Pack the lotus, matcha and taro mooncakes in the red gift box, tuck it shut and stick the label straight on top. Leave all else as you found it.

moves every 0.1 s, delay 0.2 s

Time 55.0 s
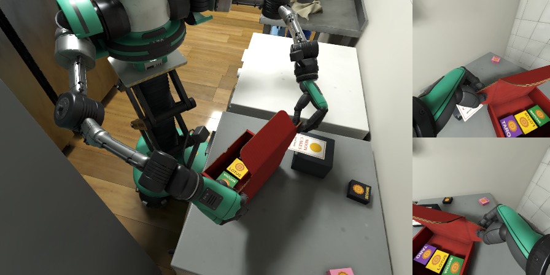C552 R522634313542581542573498431000t515541624i520553625m504553625r488552622l472551609e420614361 L571633364461581456428503569000t516461624i524449625m504449625r487451622l473450609e570600488

Ri497477488r500495498 Lr501506497
Li498523488
hold
hold
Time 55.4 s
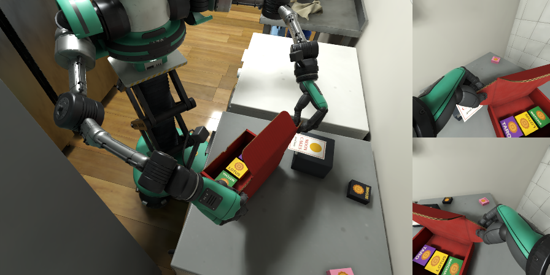C552 R522634313542581542573498431000t516542624i522553626m504553625r487552621l472551609e420614361 L571633364461581456428503570000t516461624i521448625m502450625r487452621l473451609e570600488

L500499501
R499498501 L500498501
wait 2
L500499501
R500499500
R499499501500504500500 L499500502501496500500
R497499502500512500500 L497500503501489500500
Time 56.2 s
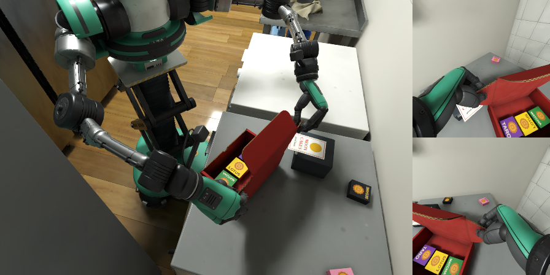C552 R522633313542581542573498431000t516542624i522553626m504553625r487552621l472551609e420614361 L571632364461581456428503569000t516461624i521448625m502450625r487452621l473451609e570600488

R496499503500517500500t504536479r501494497 L495500504500483500500
R495497504500519500500e478504498 L494499504500481500500
R496498504500519500500e481502498 L495500504500481500500e500498496
R496499503501519499500e485502499 L496500503500481501500t504463478r502506497
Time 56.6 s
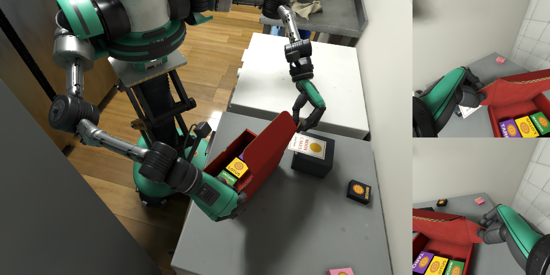C552 R522634314547581536563498422000t516541624i522553626m504553625r487552622l472551609e415616361 L570633364467581451420503559000t516461624i521449625m502450625r487452622l473451609e570600489

R497499504501519499500 L496500503500480501500
R497499505501520500500 L496500503500480501500
R497499505501520500500 L495501503500480501500
R497500505501520499500 L494501502500480501500
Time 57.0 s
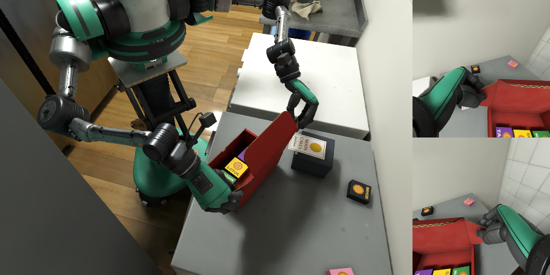C552 R521633316556580520537498407000t515541624i522553625m504553625r487553622l472551609e408618361 L568632365483580443405503532000t515461624i521449625m502450625r488450622l473451609e570600485

R497500506501520499500 L493501502501480501500i498520489
R497500508501520500500 L491502501501481501500
R499500512501519500500 L488502500500481501500
R501500516501518499500r502491496 L484503498500482501500e492500470
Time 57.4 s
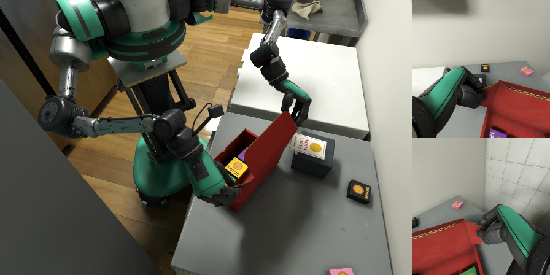C552 R520633318560580504510498401000t515541624i522552625m504553625r487554622l472551609e409620362 L566632366499580440400502506000t515462624i521450625m502450625r488450622l473451609e568601476

R503500519501513499500t502520492i498488495m500495498r501496498 L481503497500487501500t501480492i499510496m502506498r500504498
R503500519t500499500i500499500m500500501r500501501 L481503496t500501500i500501500m500501500r500499500
R503500518501499500500i500499499m500501500r499503501l500501500 L482503497500502501500t500502500i500501499m500499500r500497501l500499500
R503500517501494500500t499498500i500499499m500502500r499504501l500502500e496499499 L483502497500506500500t499502500i500501499m499498500r500496501l500498500
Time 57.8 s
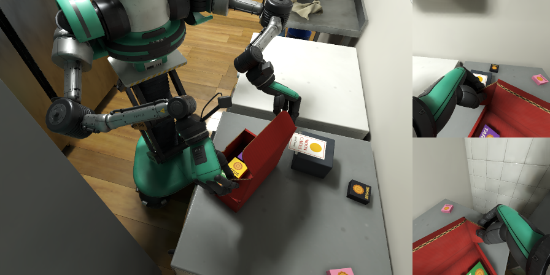C552 R520633323560580491488498401000t516541624i522555626m504553625r487551621l472551609e412622363 L561632366512579440401502484000t515461624i521447626m503450625r488452621l473451609e566601467

R503500516501492500500t499498500i500498499m500503500r500504500l500503500 L483502497501507500500t499502500i500501499m499497500r500496500l500497500
R504499516500492500500t499498500i500498499m500504500r500504500l500504500 L483501496501508501500t499502500m499496500r500496500l500496500
R504500514500493500500t499492500i500505499m500508500r500509500l500510500 L486501496500508501500t499507500i500495499m500491500r499486501l500489500
Rt499488499i499509498m500511500r500512500l500514500 Lt498512500i500493497m501485501r500490500l499485500
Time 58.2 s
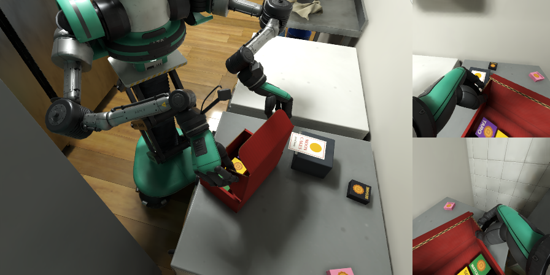C552 R520633328560580494493498400006t516537624i522561627m504555625r486555622l472553609e411622363 L556632366510579440401503488005t516465624i521441627m502448625r488448622l473449609e566601467

R497500500501493500500t498488499i499504496r501509500 L500501503500507501500t498512500i500495496m501491500l500491500
R486499487501487499500t499494499i499500496l500508500 L511500514499513501500t499505500m501494500r500495499l500492500
R478498478500482498500t500500501i499497497 L520499523498518500500t500498500m502498500r500495500l500495500
R477497476500480497500t500502501i500497499 L523498526497520500500t501496500e509494559
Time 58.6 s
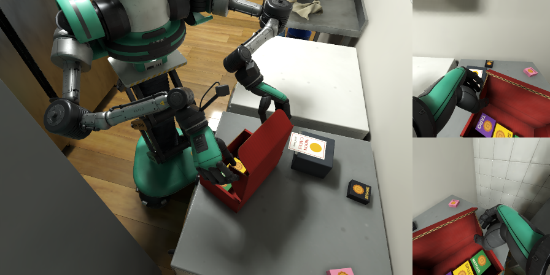C552 R519634330560580500502499400030t515524624i521572625m504567625r487568622l472567609e406622363 L554633366503580439400502498031t514478624i521430624m502435625r488437622l472435609e567601473

R479498476500480498500i500498501 L523497522497520500500i500502501e505492557
R483500475501481498500t500501500i500498502 L523498518498520501500t500498500i500502502
R487500475501481498500i500499502 L523500514498519501500t500499500
R491500477500481498500 L522500510498519501500
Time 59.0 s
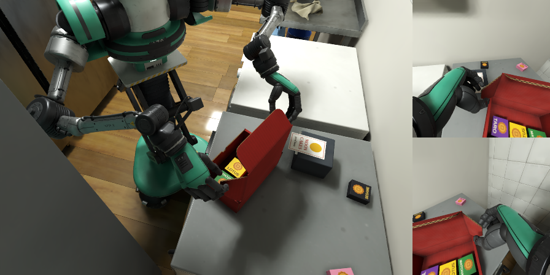C552 R510633321560578518530498405027t515526625i521568624m504567625r487568622l472570609e395619362 L563632376486578438403503525028t515474624i521431624m504433625r488432622l472430609e570599496

R497499481500481498500 L519499504498519500500
R505501487501481498500 L514499496498519501500
R512501491501481498500 L510500489498519501500
R516502494501481499500 L508500484498519501500
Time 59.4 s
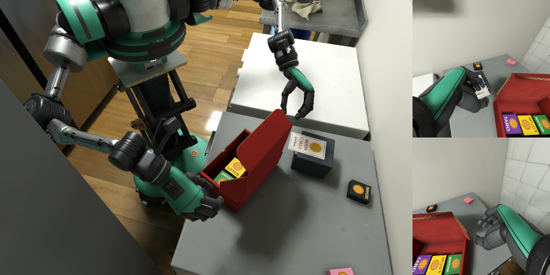C552 R508633313556576534554498416027t515526625i521567625m504567625r487568622l472570609e399618361 L570632379469576443414502551026t515474624i521432626m504433625r488432622l472430609e569598504

R514501497500485499500 L506500486498515500500
R508500499500492499500 L503499492498507500500
hold
hold
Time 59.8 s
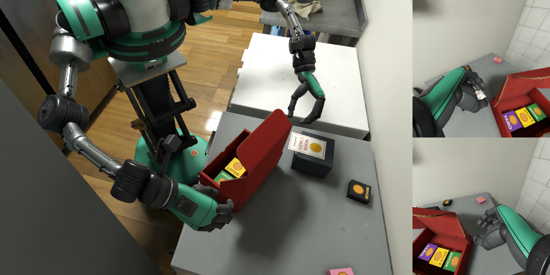C552 R513633311548574547571498430027t515526625i521567625m504567625r487568622l472570609e410616361 L573633374456575450427502568026t515474624i521432626m504433625r488432622l472430609e570599500

hold
hold
hold
R500501499 L500501500
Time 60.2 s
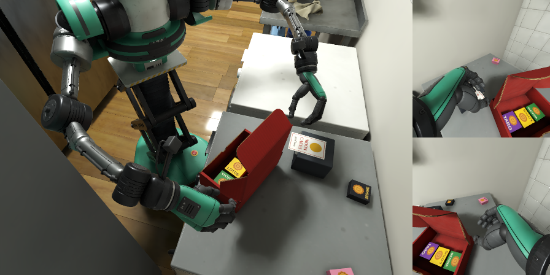C552 R513633311547574548573498431027t515526625i521567625m504567625r487568622l472570609e412616361 L573632373455574450428503569026t515474624i521432626m504433625r488432622l472430609e570599500

R500501500
hold
L500500500
hold
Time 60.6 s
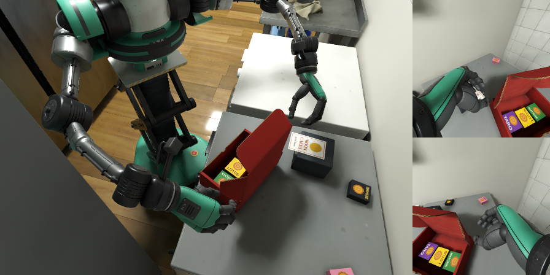C552 R513634311547574548573498431027t515526625i521567625m504567625r487568622l472570609e412616361 L573633373455574450428503569026t515474624i521432626m504433625r488432622l472430609e570599500

R501500501 L499500500
R505500508500499500500 L492500501500499500500
R511500516500498500500e500500500 L486500500500498500500
R515499520500498500500 L484501494
R517499520 L484501487e501499487
R520500518 L484501483e502498482
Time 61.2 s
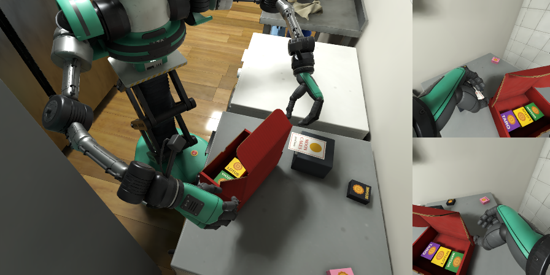C552 R515634314547574549574498432027t515526625i521567625m504567625r487568622l472570609e412616361 L570633373456574450427503568026t515474624i521432626m504433625r488432622l472430609e570599500

R522500517t501500500 L484500481e501500481
R522501518 L486500480
R520499518 L488498479500500500500
R513502514t503501500 L486501480t502500500
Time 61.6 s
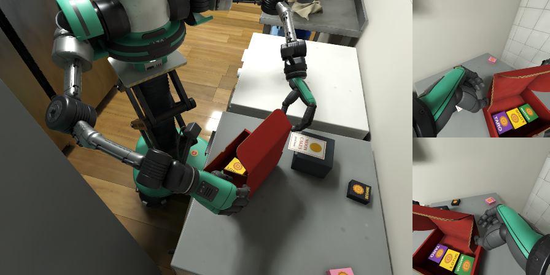C552 R524634322546574549574498433027t513526624i521568625m504567625r487568622l472570609e415616361 L563633366456574450427503568026t514474624i521432626m504433625r488432622l472430609e570599492

Rt504501500 L484501481
R501500500 L487501487
Rt503502500 L494501494t503500501i500501500
hold
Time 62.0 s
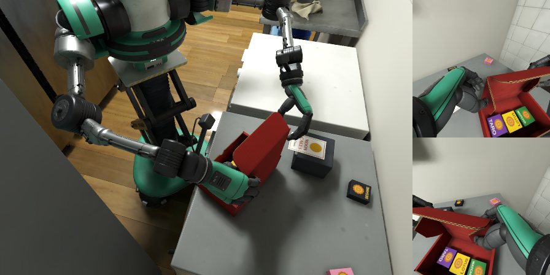C552 R529634326546574549574498433027t515525625i521568625m504568625r487568622l472570609e417617362 L558633359456575450427503568027t514474624i521432626m504433625r488432622l472430609e570600485

Lt503499500
hold
hold
L501500498t502503500i500498500m500496500r500496500l500496500
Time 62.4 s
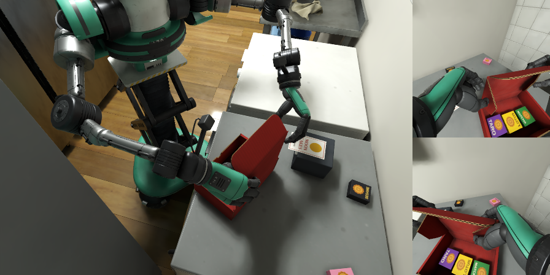C552 R529634326546574549574498433027t516526625i521568625m504568625r487568622l472570609e417617362 L557633358456575450427503568027t515474625i521432626m504433625r488432622l472430609e570600484

L503501497t502504500i500496499
R500500500t501502499m500499500 L503500497t502504500
Ri501499500 L501500498i500498500
R498500497 L496500495
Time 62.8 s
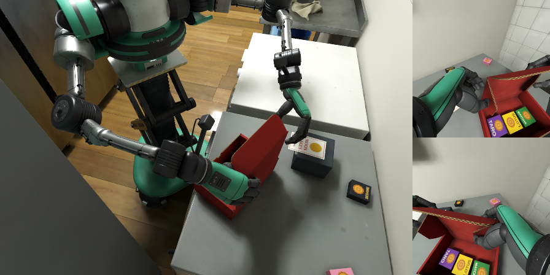C552 R529634326546574549574498433027t516526625i521568625m504568625r487568622l472570609e417617362 L558634357456575450427503568034t515478625i521430625m504429626r487429622l472427609e569600483

R495500494500500501500t500502500 L492500491t501496500i500501501m500503500r500503500l500503500
R494500492i500498500 L489500487501500501500t500498500i500500501m500501500r500504500
R494500492 L490499487t501488498i500506499m500503499
R496500495501500500500i499498500 L493499491t502477494i500513497m500507498
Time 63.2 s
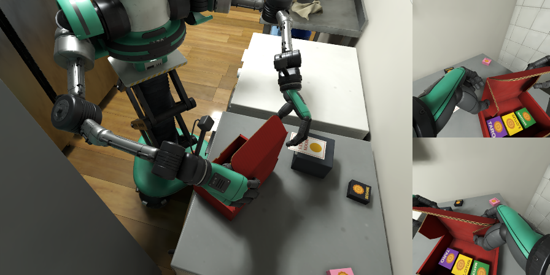C552 R528634325546574549574498433027t516526624i522568626m504568625r487568622l472570609e417617362 L556634355456574450427503568033t515477624i521429626m504430626r488430622l472428609e569601480

R498500498m500498500 Lt504472490i499515495m500509497r500503500l500504500
L499499500t503486496i499509498m500504499r500504500l500505500
Rt499502500m500499500 Lt502501501i500503500m500501501r500506500l500506500
Lt502508504i500501501m500498502
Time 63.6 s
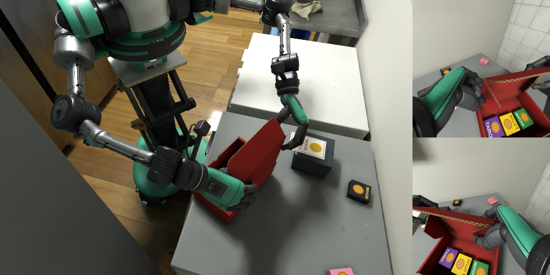C552 R526634323546574550574499433026t516526624i521567626m504567625r487568622l472570609e417616362 L554634352455575451427501568008t514460620i521436624m504437623r488433622l472430609e569601478

Ri500499499 Lt502511503i500498500m500497501r500500499l501500500
Lt502514503i500494500m500494500r500494500l500494500
Lt502515503i500492501m500492501r500491500l500491500
Rt501501500 Lt502512502r500492500l500492500
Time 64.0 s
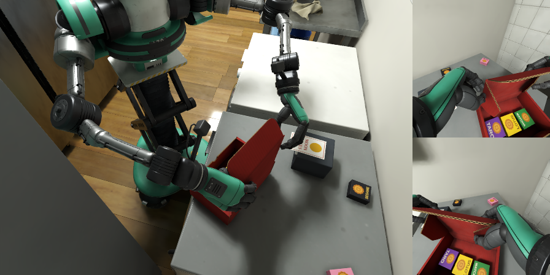C552 R526634323546574550574499433025t514527624i521567625m504567626r487568622l472570609e417616362 L554633352456575450427502568014t513465622i521436625m504436625r488437621l472435609e569601478

Ri501500500 Lt503509501r500496500
Ri501500500 Lt503506501m500499500
hold
Rt501500499i499500500m500500499
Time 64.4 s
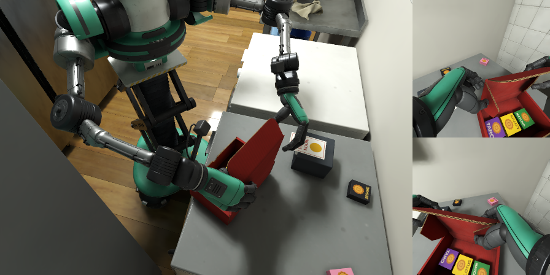C552 R526634323546574550574499433025t514527625i521567625m504567626r487568622l472570609e417616362 L554633352456575450427502568034t514478624i521429626m504429626r487428622l472426609e569601478

Lt503501500
hold
Rt502501500 Lt503500500
Rt501503500r500495500l500495500 Lt503499500
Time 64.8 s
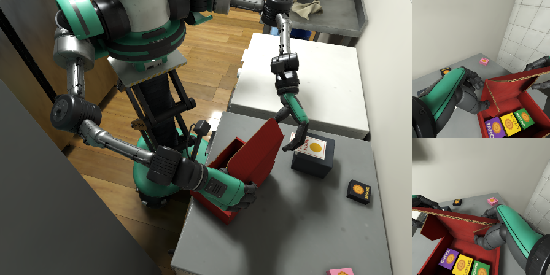C552 R526634323546574550574499433026t514526624i521567625m504567625r487568622l472570609e417616362 L554633352456575450427502568037t514480625i521429626m504428626r487428622l472426609e569601478

Rt501506499i500497499m500499500 L499499499
Rt501506499 L496499497t503498500
Rt501506499 L494499493e499497493
Rt500506499i500497500m500499500r500497499 L492499492t503498500
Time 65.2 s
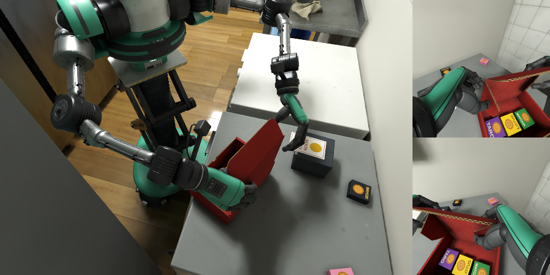C552 R526634323546574549574499433023t515529624i521566625m504567625r487565622l472566609e417616362 L554633351456575450427502568036t515480625i521429626m504428626r487428622l472426609e568601477

Rt500504499m500499500l500499500 L492500492
Rt500502500l500498500 L494500495
Rm500499500 Lt502499500
Rt501499500i500499500l501498500
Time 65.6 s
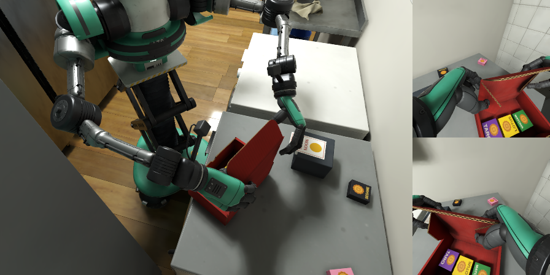C552 R526634323546574549574499433018t514532623i521565625m504566625r487564622l472564609e417617362 L551633348455575451427502568034t515478624i521429626m504428626r487428622l472426609e568600474

Rt501499500r501499500
R499500501t500498500l500499500 L499500500
R492503501497500497500i501500500l500501500 L493503505497500497500
R484506503494501494500 L487506510494500493500
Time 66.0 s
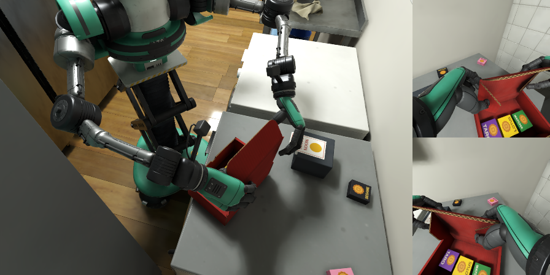C552 R526634323546574549574499433020t514530623i521565625m504565625r488564622l472563609e417617362 L551633348456575450427502568034t515478624i521429626m504428626r487428622l472426609e568600474

R479510505491501491500l501500500 L482510513491500490500
R478512507489500488500 L481511513490500488500
R479514508488500487500t501500500i499500500 L482514514489500487500
R480515509488500486500 L484515513488500486500
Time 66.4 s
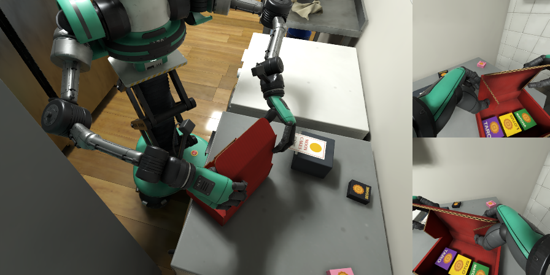C552 R520638325555573540573482434022t514528624i522565625m504565625r488564622l473564609e404624364 L545637353465574442428519567035t516477624i521428626m504428626r487428622l472426609e568605480

R482517509488500486500 L485517512487500486500i501502499
R482519508487500486500r499500500l499500500e473522519 L486519511487500486500t500500499e495526512
R483522507487500486500l499500500 L487522511487500486500i500503499e493526510
R484522505488500487500 L488521509488501487500t499500500
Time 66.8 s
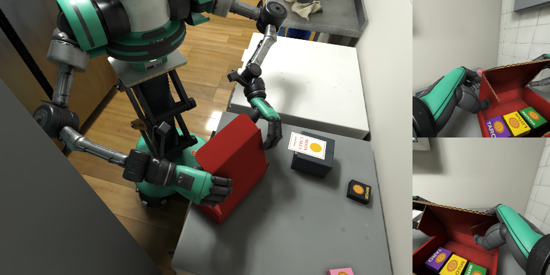C552 R513643328569566528566456439023t515527624i521566625m504565625r488565622l473564609e391633370 L540642357479567429434544561035t516478624i522427625m504428626r487428622l472426609e567615485

R490516503493500492500 L492515506492501492500i499502499r500502500l500502500
R496507500l500499500 Lt500495499i500504499m500502499r500505500l500505500
Rm500500501 Lt501489498i500506499m500504499
L500502499t502487498i500507499
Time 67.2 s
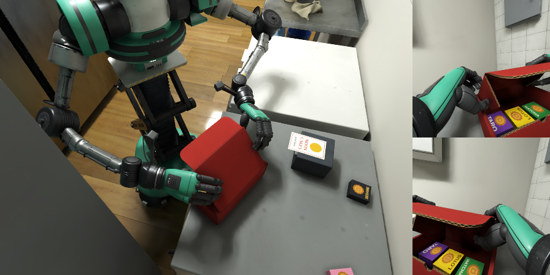C552 R509648329577560520560441445024t515527624i521565625m504566625r487566622l473565609e387641377 L537647360486560421441559555035t514478624i521427625m504428625r487429622l472427609e565622488

Lm500504499l500502500
Rm500500499 Lt502496499m500504499r500502500l500502500
Lt501500500i499505500r500503500l500503500
Rt500502500 Lt501502501i499503500m500503500
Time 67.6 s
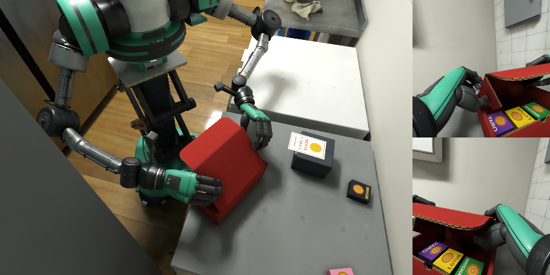C552 R509648329577560521560442445024t515527624i521565625m504566626r487566622l473565609e387642378 L537648360486560421441559555023t515468623i522430625m504430625r487434622l472432609e565622488

L500500501502501499500t501504501m500502500
L501497505507504498500t501504501i500501500
L503493509512508496500t501504501
L504489511515510495500t501503501i500501500m500501500
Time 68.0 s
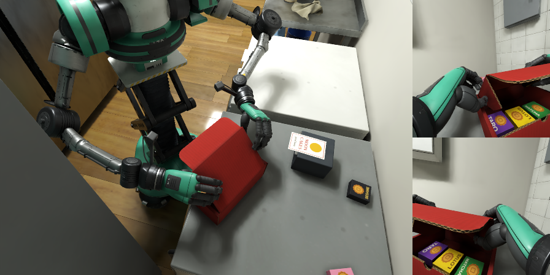C552 R509649329577560521560442445024t515527624i521565625m504566625r487566622l473564609e387642378 L537647361485563424443558559026t514471623i521430625m504431625r488436622l472434609e565620488

L504487510515511495500i500501500
L504488506514511494500t500505500i500499500m500497500r500492500l500492500
L503489502514511493500t500504500
L502489500514511492500m500497500
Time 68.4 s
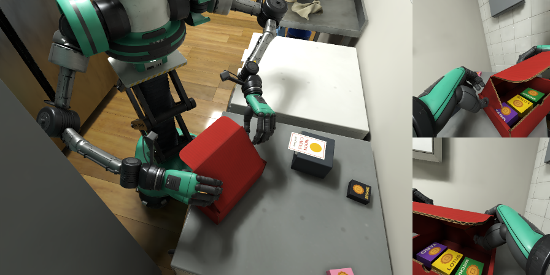C552 R509648329577560521560442445024t515527624i521565625m504566625r487566622l473565609e387642377 L538644365481577439456549575028t515474624i521430625m504432625r487436622l472434609e569610491

L501489499514511492500
L500490499514511492500
L501491498514510492500e498467483
L500492498513511492500
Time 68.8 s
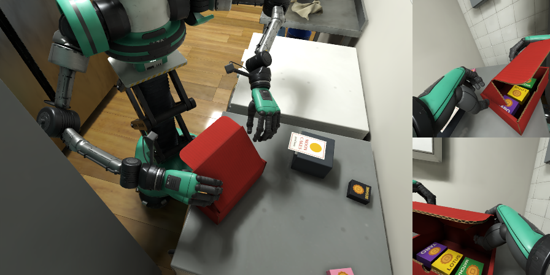C552 R509648329577560521560442445024t515527624i521565625m504566625r487566622l473565609e387642377 L539640366484591461476535590034t515478624i521429626m504429625r487428622l472426609e570594486

L498492496512512492500
L495495493511514493500
Rt500501500 L492496488510515493500
L491498486508516493500
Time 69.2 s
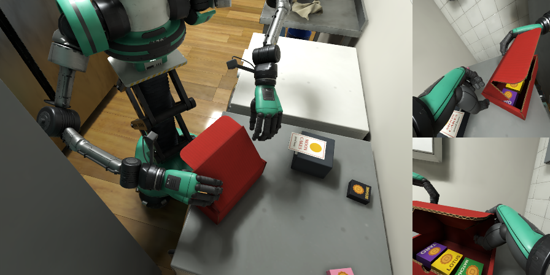C552 R509648329577560520560442445024t515527624i521565625m504566625r487566623l473565609e388641378 L539638365490597480495520598034t515478624i521429626m504428625r487428622l472426609e568584479

Rm500499500 L490499487507515494500
L493505491505511496500
L495511495503507497500
L498515498
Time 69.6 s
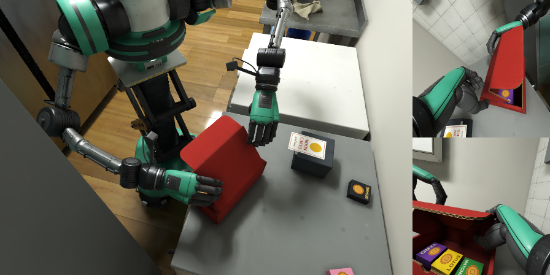C552 R509648329577560520560442445024t515527624i521565625m504566625r487566623l473565609e388641378 L536637360495599491514510598034t515478624i521429626m504428625r487428622l472426609e566582471

R500501501 L499515500e499502496
L499511501
Li500501500
Rr500499499
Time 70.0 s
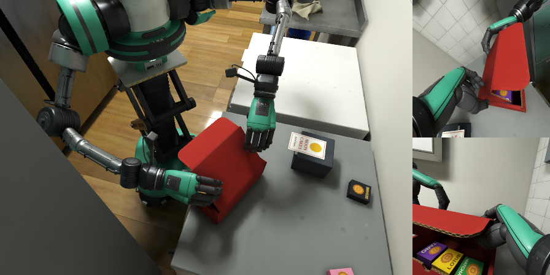C552 R509649329577560521560442445024t514526625i521565625m504566625r487565622l473564609e387641378 L535642359496600492518508598035t515478624i521428625m504428625r487428622l472426609e565584467

hold
R497498498500501501500 L500502501i500502500
R485496493499503505500t501501500i500502500m500501500r500502500l500503500 L501501500
R473494487499505510500t501499500i500503500m500503500r500504500l500506500 L501500499i501502500
R466492484499506512500t501493500i500509500m500509500r501506500l500511500
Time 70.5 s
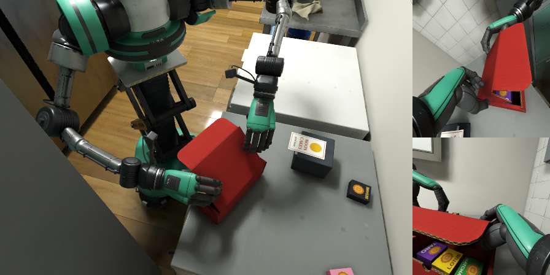C552 R506648328576562519561443444025t514526625i521566625m504566625r487565621l473565609e385639377 L535643359496600492518508598035t515478624i521428626m504428625r487428622l472426609e565584467

R468490485499506514500t500486499i500514500m500514500r501515500l500515500 L499499500
R478485488499505516500t500483500i500517500m500517500r500517500l500518500
R487478491499505518500t500484500i500516500m500516500r500518500l500514499
R491475495499506518500
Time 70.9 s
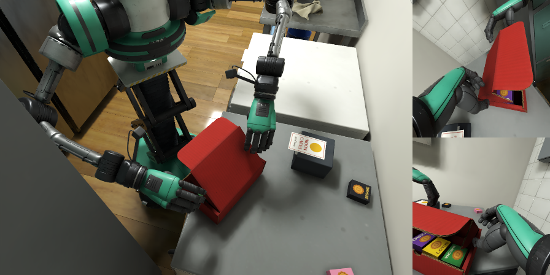C552 R494645322563576512566455440053t515513624i521581625m504581625r488580622l473583610e375627372 L535642359496600492518508598034t515478624i521429625m504428625r487428622l472426609e565584467

R492472500498506518500r500506500l500504499
R494468511496506518500l500503499
R498466523495505518500e510480488
R511475535496504518500e522486486 Li499500499
